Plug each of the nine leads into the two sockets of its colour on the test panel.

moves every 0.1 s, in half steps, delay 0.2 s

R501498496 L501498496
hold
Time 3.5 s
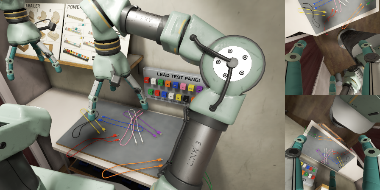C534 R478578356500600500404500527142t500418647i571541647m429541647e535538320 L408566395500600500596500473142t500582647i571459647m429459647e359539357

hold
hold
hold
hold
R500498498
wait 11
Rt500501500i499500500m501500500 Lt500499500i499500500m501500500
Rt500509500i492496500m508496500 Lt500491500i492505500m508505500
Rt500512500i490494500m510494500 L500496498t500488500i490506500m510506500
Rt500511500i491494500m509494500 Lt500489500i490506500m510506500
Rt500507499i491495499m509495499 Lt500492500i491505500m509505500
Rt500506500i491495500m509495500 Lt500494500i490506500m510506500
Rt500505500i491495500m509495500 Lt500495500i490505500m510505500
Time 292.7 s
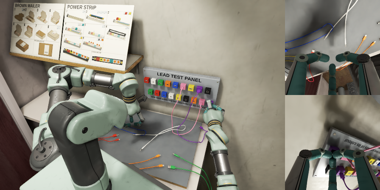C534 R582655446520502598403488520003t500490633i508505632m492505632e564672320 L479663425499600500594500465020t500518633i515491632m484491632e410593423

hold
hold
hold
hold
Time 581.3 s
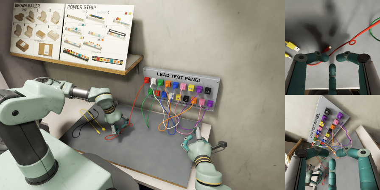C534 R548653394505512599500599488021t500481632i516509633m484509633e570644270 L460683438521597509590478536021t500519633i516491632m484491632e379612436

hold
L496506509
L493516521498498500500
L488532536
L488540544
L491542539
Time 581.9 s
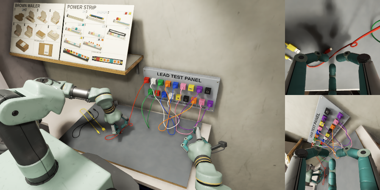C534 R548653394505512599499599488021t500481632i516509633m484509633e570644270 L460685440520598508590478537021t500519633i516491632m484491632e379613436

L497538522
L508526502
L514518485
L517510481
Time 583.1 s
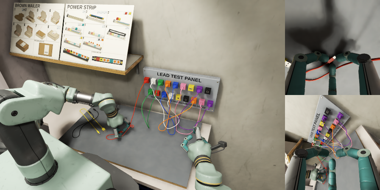C534 R548653394505512599500599488021t500481632i516509633m484509633e570644270 L461695443521598508590478538021t500519633i516491632m485491632e381619436

Lt500495499i496502500m504502500
Li496502500m504503500
Lt500500499i500499500m504503500
Lt500498498i497501498m503502498
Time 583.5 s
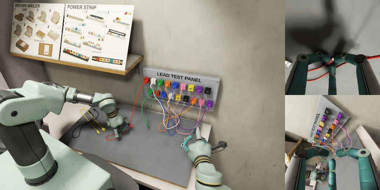C534 R548653394505512599500599488021t500481632i516509633m484509633e570644270 L461694443520598508590478537011t500512633i513493632m487492632e381619436

Lt500496497i494503497m505503497
hold
hold
R483500502t500501500i498499499m502499499 L500500500t500495497i492504496m507504496
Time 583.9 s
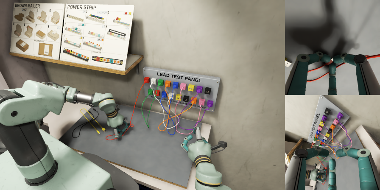C534 R548653394505512599500599488021t500481632i516509633m484509633e570644270 L461695443520598508590478537010t500511632i513493632m488493632e381619436

R465502508t500503498i495497497m505498497 L500496500t500495497i491504495m509505495
R432506517502498500500t500501499i498499499m502500499 L498486500500498498500
R406506525502496500500t500500501i501501501m499501501 L497474497500496498500
R385508529502494500500 L492458490500486500500t500496497
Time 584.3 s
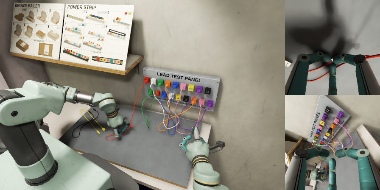C534 R546653395505512599500599488016t500483631i513508631m487507631e570645271 L461694443520598508590478537008t500509632i513495632m488494632e381619436

R374508530502494500500i502501501 L487448478500474502500i490502495
R370510531502494500500 L485446468499454504500t500498500i490502495m510502495
R369510533502494499500 L485446460497438503500t500499500m510502494
R367512535502494499500 L489446458497426505500m510502494
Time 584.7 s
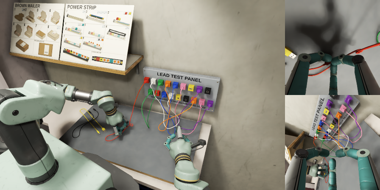C534 R531655399503511599499599489019t500483633i515509632m485509632e567654281 L461690442520598509588478543005t500505629i513496632m488496632e380616436

R369512535500494500500 L494442462497420505500t500505503i496499500m504499500
R367512533500494500500 L501440467495416505500i495499500m505499500
R369510533502494500500 L504438472495414505500t500504503i494498500m506499500e544468506
R369510533502494500500 L508442483495412503500i493499498m507499498
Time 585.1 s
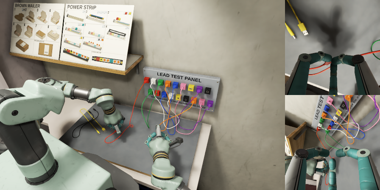C534 R507657405499510599500599490019t500483633i515509632m485509632e558667297 L458680436512598514563481575006t500507631i512496633m488496633e382613436

R369512533502494500500 L507452496495414503500
R369510533502494500500 L504466519495420503500i492500496m508500496
R387510527 L501480531496436501500m509500496
R424504517500496500500 Li491501495m509500495
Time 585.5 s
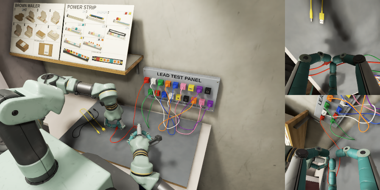C534 R486659411496509599500600491019t500483633i515509632m485509632e543677312 L459672434504599515521484596008t500509633i512494635m488495635e388608437

L499496512498482500500i490501495m510500494
R490498500 Li490501494m511501493
Li489502494
Li488502493m512501492
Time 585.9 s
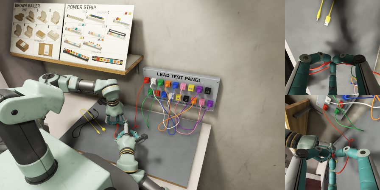C534 R474661414494509599501600491019t500483633i515509632m485509632e532682320 L459671438500599514500486599008t500509633i512494635m488494635e389608437

Li488502492m513501492
Li487502491m513501491
R499496498 Li486502491m514501491
Li486502490m514501490
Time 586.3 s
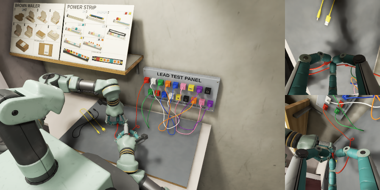C534 R474661414494510599501600490019t500483633i515509632m485509632e532682320 L459671438500599514499486599008t500510633i512494635m488495635e389608437

Li485503490m515501490
R498498500500500498500 Li485503489m516502489
R488498506502500490500 Li484503489
R474500515506500481500 Lm517502489
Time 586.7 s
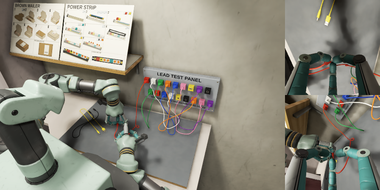C534 R474661414494510599501600490019t500483633i515509632m485509632e531682320 L459671438500599514499486599008t500510633i512494635m488495634e389608437

R460502524509498471500 Li483502488m517502488
R448504531511498463500 Li482502488m518502488
R442504536512498458500 Li481502487m518502487
R444506538511498460500 Lm519502487
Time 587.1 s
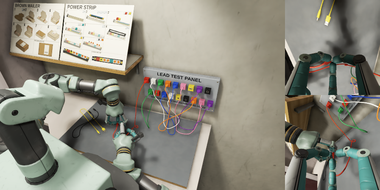C534 R470661417494507600511599493019t500483633i515509632m485509632e529682323 L459671438500599514499486599008t500510633i512495634m488495634e389608437

R453512536509498469500 Li480502486m519503486
R463520535505498479500 Li479502486m520503486
R474526533 Li479501485m520504485
R483526531t500501499i499499499m501499499 Li487499491m512504490
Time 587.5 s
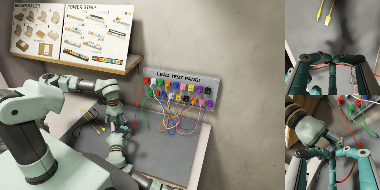C534 R461663423494503600531595499019t500483633i515509632m485509632e524680331 L459671438500599514499486599008t500510633i512497634m489493634e389608437

R489528528t500504498i496498498m504498498 Li498498500m501502500
R494524525t500501500i499500500m501500500 Li502498502m497501502
R499522520t500502499i497498499m503498499 Li503498502m496501502
R505518515t500500501i500500501m499500501 Lm497502501
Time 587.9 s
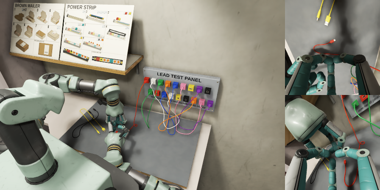C534 R458667429494502600535594500015t500485632i513508631m487508631e521679334 L459671438500599514499486599001t500510633i506497631m495493631e389608437

R506514512
R506508508 Li501500501
Ri501500501 Li500500501
hold
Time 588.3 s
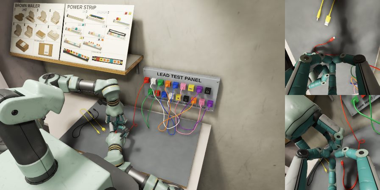C534 R459671432494502600534594500014t500485633i513508632m487507632e520679335 L459671438500599514499486599004t500510633i509495632m491495633e389608437

Lm501500500
hold
hold
hold
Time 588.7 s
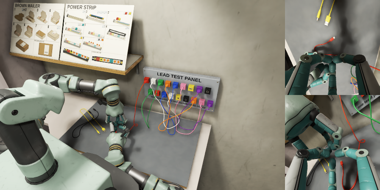C534 R459671432494502600534594500015t500485633i513507633m486508632e521679335 L459671438500599514499486599003t500510633i509495633m492495633e389608437

hold
R499494485t500498500i502501500m498501501
R499488471 Lt500504500i503498500m496498500
R496480446t500498500m499501500 L498504500502498500500t500509500i507495500m492496500
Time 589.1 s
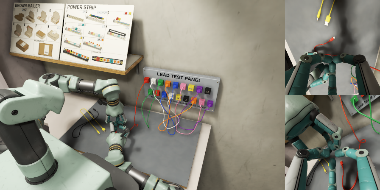C534 R459671432494502600534594500015t500485633i513507633m486508632e521679335 L459671438500599514499486599003t500510633i509495633m492495633e389608437

R495474425 L497512503504498501500
R494468410 L495528513506496499500
R495466406 L492540519508494500500
R496472419 L490550524510494500500
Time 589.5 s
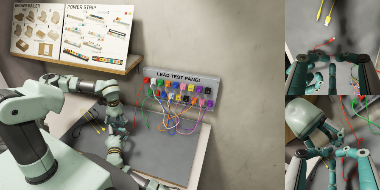C534 R459669426494503600534594500019t500483633i515508633m485509632e521681332 L459671438500599514499486599017t500517633i514492633m486492632e389608437

R497478440 L490552526512492501500
R500486465 L491544522510494500500
R500492482 L494532515508496500500
L496516507
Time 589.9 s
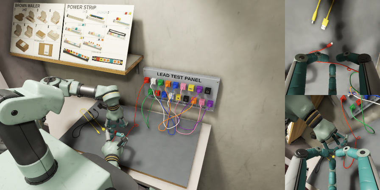C534 R458665413494503600535594500019t500483633i515508633m485509632e522684326 L457679442499598519495481598021t500519633i516491633m484491633e389612437

hold
L500500500
hold
hold
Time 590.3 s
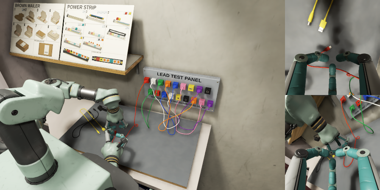C534 R458664411494503600534594500019t500483633i515508633m485509632e522685325 L456683445499597522494478597021t500519633i516491633m484491633e388615437

hold
hold
R500496498 L501496496
hold
L501496494
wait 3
L496508501500498500500
L488520506
L479538510
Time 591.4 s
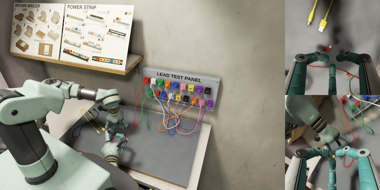C534 R458664411494502600534594500019t500483633i515508633m485509632e522685325 L457683444499597522494478597021t500519633i516491633m484491633e388615437

L473550512
L477552509502498500500
L484544507
L494530501
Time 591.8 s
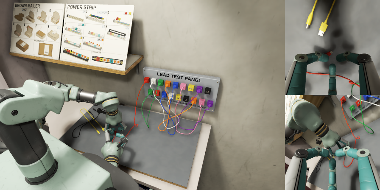C534 R458664411494502600534594500019t500483633i515508633m485509632e522685325 L454688446499598522493478597021t500519633i516491633m484491633e386618437

L498518500
L500508498500500500500
hold
hold
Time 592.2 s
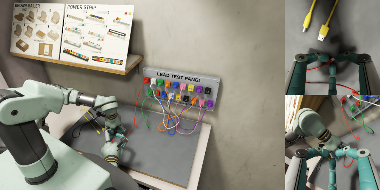C534 R458664411494502600534594500019t500483633i515508633m485509632e522685325 L452694447498597523492477597020t500519633i516491632m484491632e385621436

Lt500495500i497501501m503501501
Lt500494500i496502501m504502501
hold
Lt500495499i496502500m504502500
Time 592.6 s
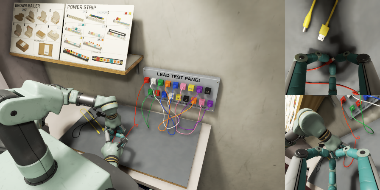C534 R458664411494502600534594500019t500483633i515508633m485509632e522685325 L452694447499597522492478597017t500516633i515492632m485492632e385622436

Lt500496500i496502500m504502500
Lt500501500i499500500m501500500
Lt500499498i497501498m503501498
Lt500498497i495502497m505502497
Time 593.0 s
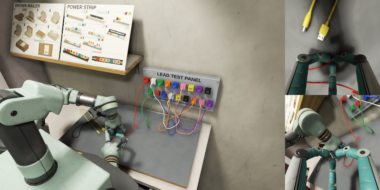C534 R458664411494502600534594500019t500483633i515508633m485509632e522685325 L452694447499597522492478597011t500512633i513494632m487494633e385622436

hold
hold
L500498500t500496497i493503496m507503496
L498494500t500495497i492504495m508504495
L499484498
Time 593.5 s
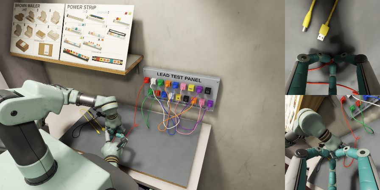C534 R458664411494502600534594500019t500483633i515508633m485509632e522685325 L452695447499597522492478597011t500512632i513494632m487494632e385622436

L499472494m509504495
L496452481500500500500i491502495m509502495
L495438468498500500500i492501495m508502495
L496424454496500501500i492501496
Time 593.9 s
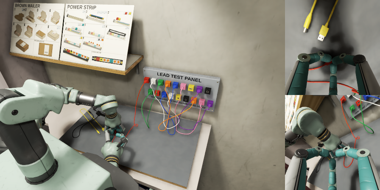C534 R458664411494503600534594500019t500483633i515508633m485509632e522685325 L452693447498597522492478597006t500507629i513496631m488496632e385621436

L505418444492500500500
R500496502499500506500 L519414445492500500500
R498496508497500512500 L531418456490498500500
R495492519495500523500 L532432487492498500500
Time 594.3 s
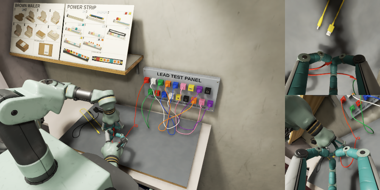C534 R458664411494502600534594500019t500483633i515508633m485509632e522685325 L452681440499598520492480598006t500507629i513496631m487497631e384615437

R493490531492500533500 L523452516492498500500
R491488539491500541500 L512472536
R489488540490498543500 L503484540
R490490533491498537500 L500492529498500500500
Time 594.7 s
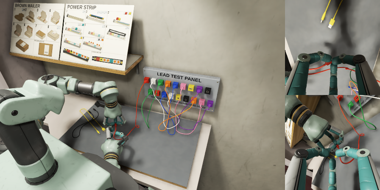C534 R457663414494505600522597497019t500483633i515508633m485509632e520685326 L456671438499599515491485598006t500507629i513496632m487497631e388610437

R493492521494500527500
R498494510496500518500
hold
R500496500
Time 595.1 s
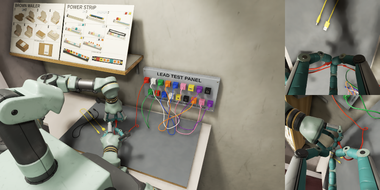C534 R455662420492508599503600492019t500483633i515508633m485509632e515686328 L456670443499599514491486599006t500507629i513496632m487497631e387609437

hold
hold
hold
hold
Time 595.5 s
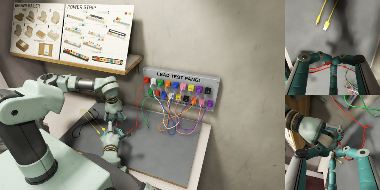C534 R455662420491509599500600491019t500483633i515508633m485509632e515686328 L457670443499599514491486599006t500507629i513496632m487497631e387609437

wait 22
R500498498500500498500
R501500504502498492500
R501504513506496483500
R503510523511494472500
R505514532516492465500
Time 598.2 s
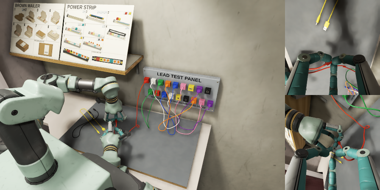C534 R455662421491508599502600492019t500483633i515508633m485509632e515686329 L456670443499599514491486599006t500507629i513496632m487497631e387609437

R506516538518490459500
R505518540518490459500
R505518540514492466500
R503518540509494478500
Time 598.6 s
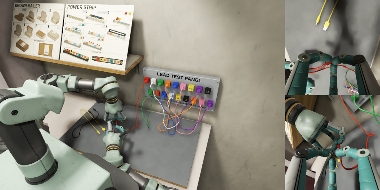C534 R456665426488502599521598500019t500483633i515508633m485509632e520681332 L457670443499599514491486599006t500507629i513496632m487497631e387609437

R504516536
R505512532
R504512526500500498500
R505508524
